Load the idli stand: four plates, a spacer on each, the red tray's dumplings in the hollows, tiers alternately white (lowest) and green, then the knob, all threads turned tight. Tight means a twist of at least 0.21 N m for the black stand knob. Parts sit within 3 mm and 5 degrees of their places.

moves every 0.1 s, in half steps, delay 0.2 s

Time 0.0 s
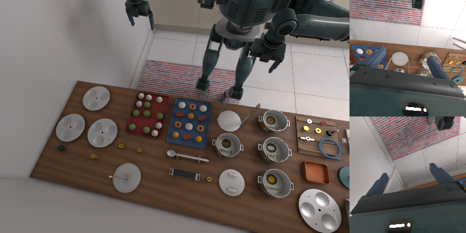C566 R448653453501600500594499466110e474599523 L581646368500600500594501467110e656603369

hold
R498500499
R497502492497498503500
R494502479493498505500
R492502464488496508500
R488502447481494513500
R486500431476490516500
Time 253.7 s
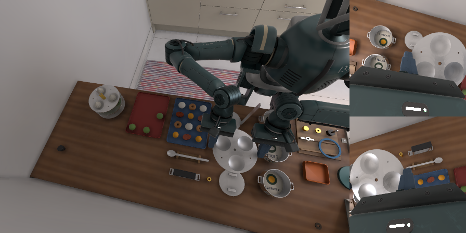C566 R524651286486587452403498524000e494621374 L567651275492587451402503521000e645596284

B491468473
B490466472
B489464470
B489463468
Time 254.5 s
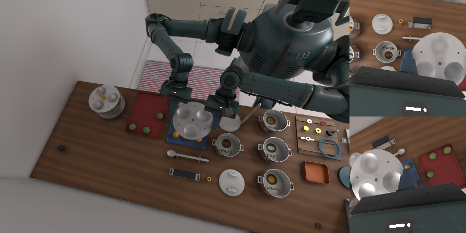C566 R486651322478587455408498540000e472621412 L526651304483587453407503537000e607596299

B488461466
B489462468
B489463468
B490464469
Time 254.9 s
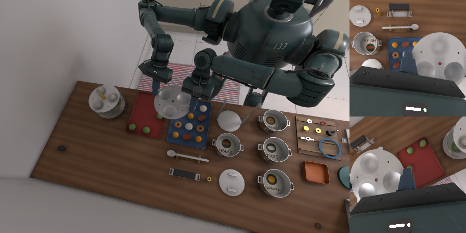C566 R467651347474587457413498549000e462621438 L505651324479587455411503546000e585596312

B490466471
B491468473
B491470474
B492473477
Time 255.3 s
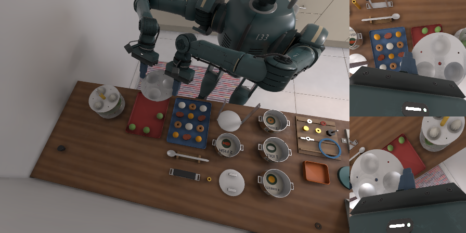C566 R452651370470587460418498557000e455621461 L488651344475587457416503554000e566596324

B493476479
B494479482
B495482484
B496486488
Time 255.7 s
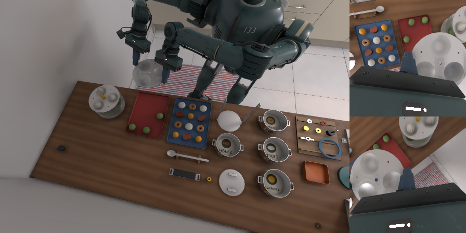C566 R442651388468587462422498562000e452621480 L477651360472587459420503560000e553596336

B498489491
B499493495
B500497497
B503496499
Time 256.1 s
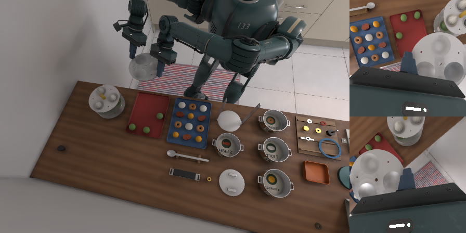C566 R438651397466587463424498565000e450621490 L472651368471587459422503562000e545596342

B510490500
B518482500
B525475500
B529470500
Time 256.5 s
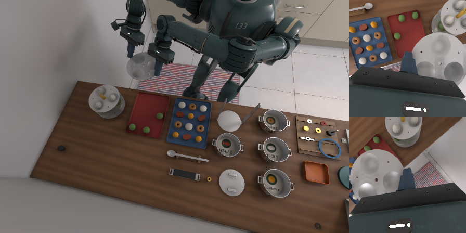C566 R434651397466586463424498565000e448621491 L468651368470587460422502563000e542596343

B532467500
B533467500
B532469500
B529472500
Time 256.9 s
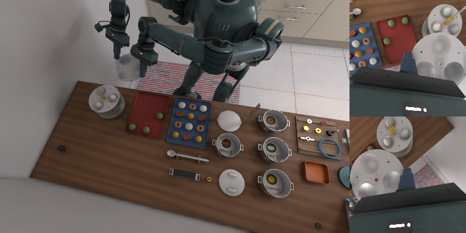C566 R416651397466587463424498565000e431621491 L450651368471587460422503563000e525596342

B523477500
B516484500
B508492500
hold
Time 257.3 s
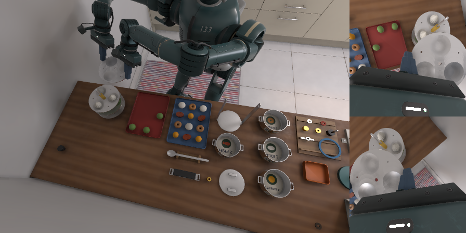C566 R400651396466587463424498565000e414621490 L433651367471587460422503563000e508596341

hold
hold
hold
hold
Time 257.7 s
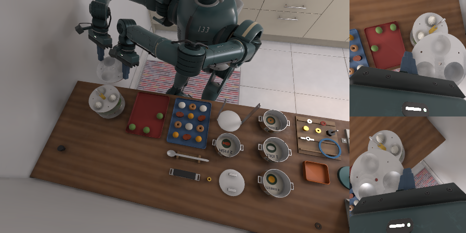C566 R399651396466587463424498565000e411621489 L432651367471587460422503563000e505596341

hold
R503500479 L481498497
R490500462 L469498481
R475502441 L453498459
R462500425 L443498447
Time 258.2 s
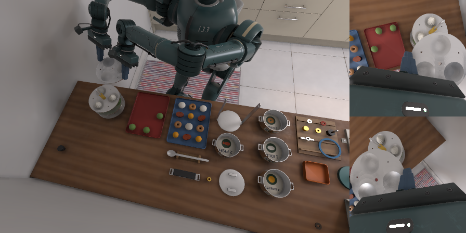C566 R397651394466587463424498565000e410621489 L431651365471587460422503562000e505596341

R455500415 L433496436
R453502414 L433498434
R459502419 L438498440503504505500
R469504433 L449502455
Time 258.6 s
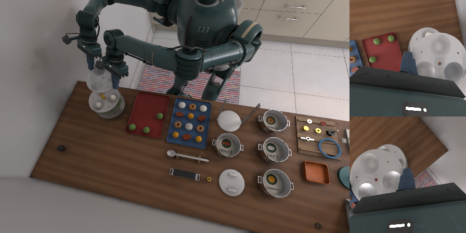C566 R387652381467587463424498565000e406621477 L420651351471587460422503562000e504600341

R483510453e496494462 L463508475
R497516470e499498483 L477518493
R506516484 L486520504
R511516488 L489518509
